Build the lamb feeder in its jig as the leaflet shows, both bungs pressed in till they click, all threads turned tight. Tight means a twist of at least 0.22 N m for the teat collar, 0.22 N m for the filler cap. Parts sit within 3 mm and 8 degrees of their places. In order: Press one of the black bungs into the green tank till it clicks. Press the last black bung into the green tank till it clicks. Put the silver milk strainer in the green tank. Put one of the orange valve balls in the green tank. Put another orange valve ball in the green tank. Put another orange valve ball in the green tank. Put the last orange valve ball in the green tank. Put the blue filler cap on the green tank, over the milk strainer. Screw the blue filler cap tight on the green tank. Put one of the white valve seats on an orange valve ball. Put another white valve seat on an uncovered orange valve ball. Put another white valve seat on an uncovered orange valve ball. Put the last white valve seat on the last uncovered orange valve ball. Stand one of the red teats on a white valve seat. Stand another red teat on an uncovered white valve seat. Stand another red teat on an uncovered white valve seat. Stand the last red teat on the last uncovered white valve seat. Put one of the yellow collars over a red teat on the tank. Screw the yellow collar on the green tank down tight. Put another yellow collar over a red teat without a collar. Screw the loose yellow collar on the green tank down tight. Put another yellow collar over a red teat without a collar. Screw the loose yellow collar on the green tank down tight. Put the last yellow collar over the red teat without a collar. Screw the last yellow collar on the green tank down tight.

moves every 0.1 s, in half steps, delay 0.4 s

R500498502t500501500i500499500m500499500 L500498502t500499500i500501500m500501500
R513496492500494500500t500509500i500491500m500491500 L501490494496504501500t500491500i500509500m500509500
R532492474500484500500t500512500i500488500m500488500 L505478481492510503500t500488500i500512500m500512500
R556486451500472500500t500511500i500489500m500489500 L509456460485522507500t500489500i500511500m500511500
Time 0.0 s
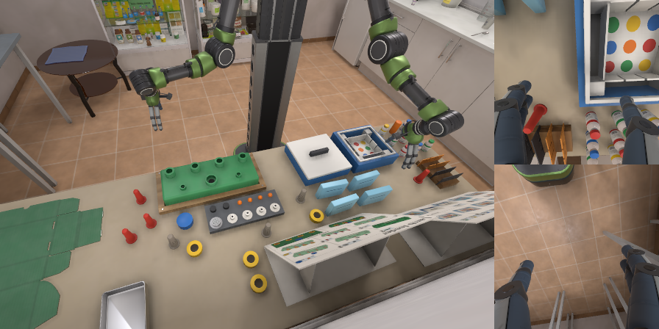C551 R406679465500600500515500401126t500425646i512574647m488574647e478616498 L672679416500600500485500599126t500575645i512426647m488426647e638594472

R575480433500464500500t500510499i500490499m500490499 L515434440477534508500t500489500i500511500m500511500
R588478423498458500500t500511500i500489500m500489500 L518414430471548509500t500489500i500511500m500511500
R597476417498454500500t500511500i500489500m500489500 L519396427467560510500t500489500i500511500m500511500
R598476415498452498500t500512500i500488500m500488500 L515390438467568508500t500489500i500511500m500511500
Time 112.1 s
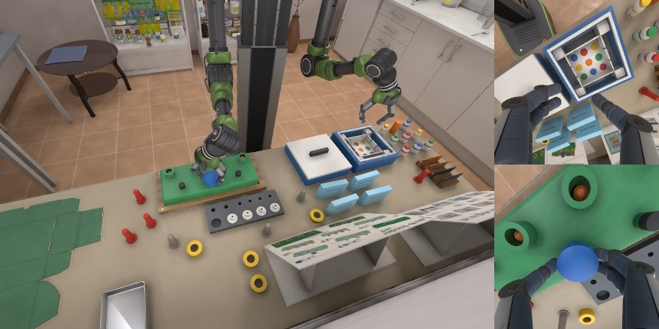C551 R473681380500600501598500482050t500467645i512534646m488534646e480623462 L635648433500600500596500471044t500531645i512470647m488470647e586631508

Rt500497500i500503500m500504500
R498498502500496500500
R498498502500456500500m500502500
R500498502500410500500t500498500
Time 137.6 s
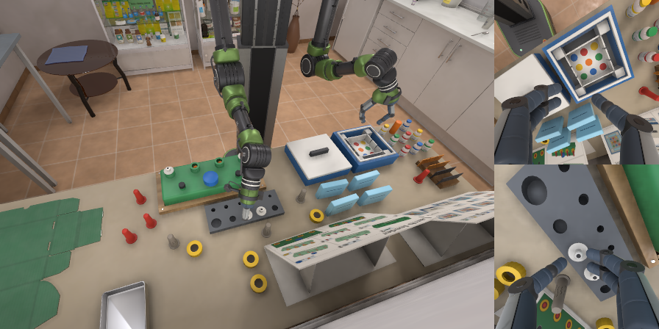C551 R509689348499600500521500598028t500477646i512522646m488522647e490614447 L635648433500600500596500471044t500531645i512470647m488470647e586631508

R500500502t500505500i500496500m500495500
Rt500505500i500496500m500495500
Rt500505500i500496500m500495500
Rt500505500i500496500m500495500
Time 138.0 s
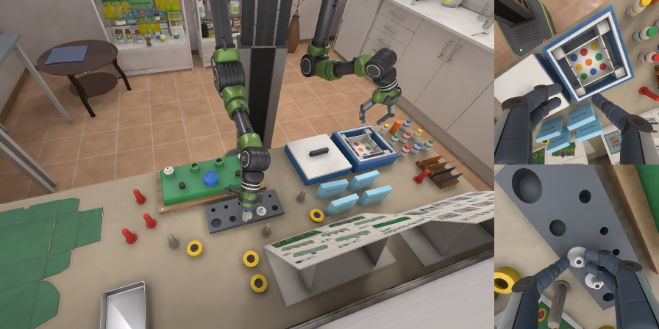C551 R509692349500600500521500598019t500482646i512519646m488518647e491614446 L635648433500600500596500471044t500531645i512470647m488470647e586631508

Rt500501500i500496500m500499500
Rt500502499i500501500m500499499
Rt500505498i500498499m500496498
Rt500508496i500496498m500494497
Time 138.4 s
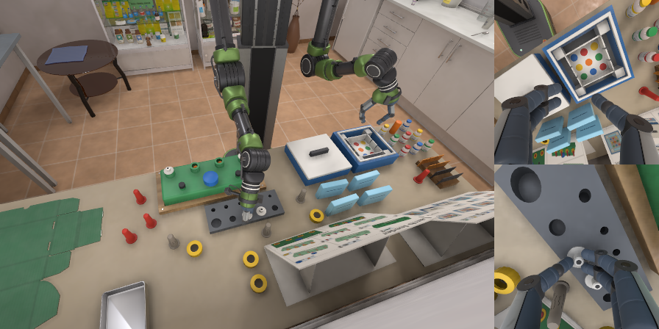C551 R510692349500600500521500598009t500488646i512514646m488513647e491614446 L635648433500600500596500471044t500531645i512470647m488470647e586631508

Rt500509497i500494498m500493498
R498488502t500507497
R498472502
R491450508500502500500i500494498
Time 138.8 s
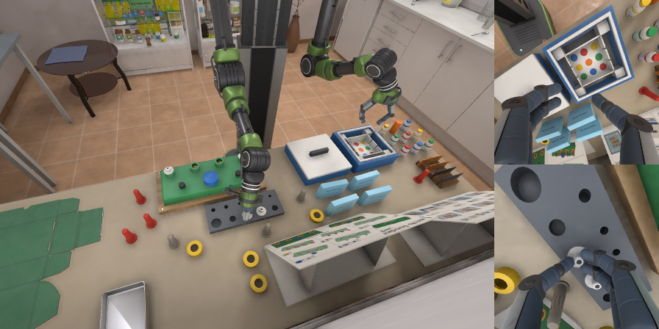C551 R510692349500600500521500598007t500489646i512514646m488512647e491614446 L635648433500600500596500471044t500531645i512470647m488470647e586631508

R481432518500506500500
R461424534500510500500
R441424554500512500500
R421430569500514500500
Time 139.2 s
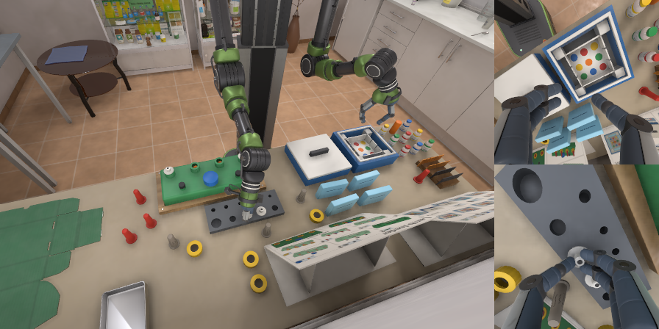C551 R509690349500600500521500598005t500490645i512514646m488511647e490615448 L635648433500600500596500471044t500531645i512470647m488470647e586631508

R409438580500516500500
R402444585500516500500
R400448587502516500500
R400450587502516500500
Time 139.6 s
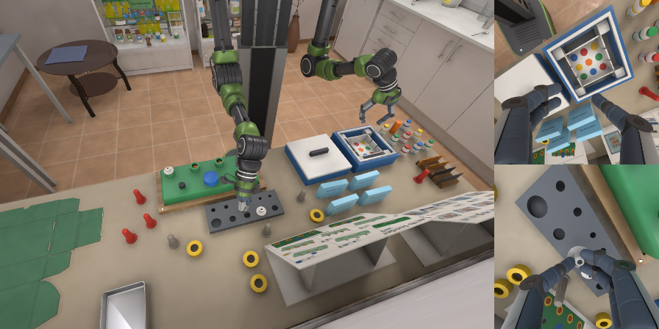C551 R503678354500600500526501597005t500490645i512514646m488511647e486621457 L635648433500600500596500471044t500531645i512470647m488470647e586631508

R400450587502516500500
R400450587502516502500
R400450587502516502500
R404452585502516502500
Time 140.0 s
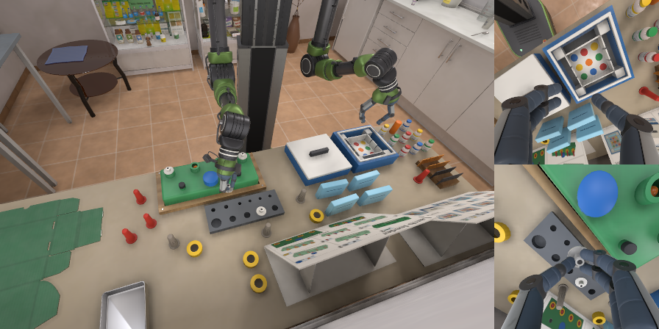C551 R487669367500600499535501594005t500490645i512514646m488511647e480627471 L635648433500600500596500471044t500531645i512470647m488470647e586631508

R409458580500514500500
R419470570500512500500
R433488557500510500500
R453504541502508502500
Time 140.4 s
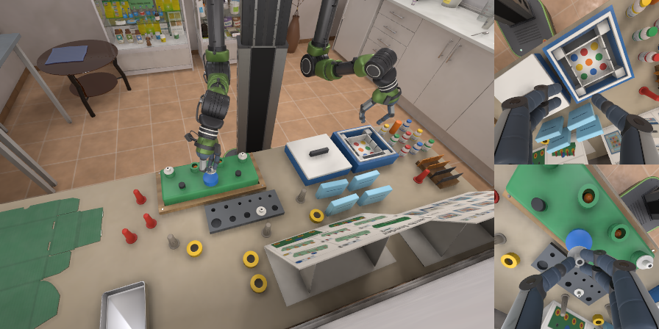C551 R471661381500600500543500590005t500490645i512514646m488511647e476629482 L635648433500600500596500471044t500531645i512470647m488470647e586631508

R474516523
R490522512
R497518505
R498512502
